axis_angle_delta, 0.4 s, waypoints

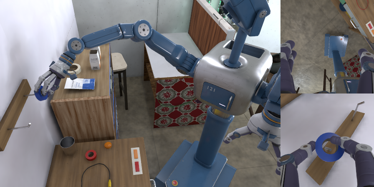R 754 -539 1341, 84 3 -54, 50 36 79, 40, tips 0 -30 145, 12 14 143, -12 40 147. L 547 225 1380, 0 0 -100, 0 -100 0, 126, tips 0 75 145, 12 -74 147, -12 -74 147. Camera 1018 183 1901, -59 -47 -65, -62 78 0

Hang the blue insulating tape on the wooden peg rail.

right position: 2.2 -2.0 -0.8; rotation: -0.76 -0.65 -0.01 10.5; gripper: 2.5; thumb: 0.0 2.0 -0.5; index: 0.0 0.0 0.0; middle: 0.0 -3.2 -0.7
left position: 0.1 0.0 0.0; rotation: 0.07 -1.00 -0.02 0.1
